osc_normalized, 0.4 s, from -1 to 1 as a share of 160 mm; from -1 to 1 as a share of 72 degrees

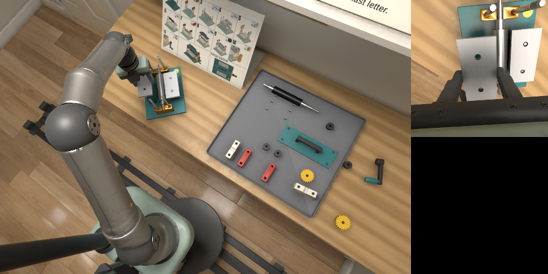R 481 361 125, 0 0 -100, 67 -74 0, 55. Base. Camera 267 -207 958, 17 27 -95, 54 -83 -14

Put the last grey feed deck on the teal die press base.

[-0.002, 0.010, -0.228, -0.005, 0.002, -0.006, 0.22, 0.000, 0.000, 0.000]
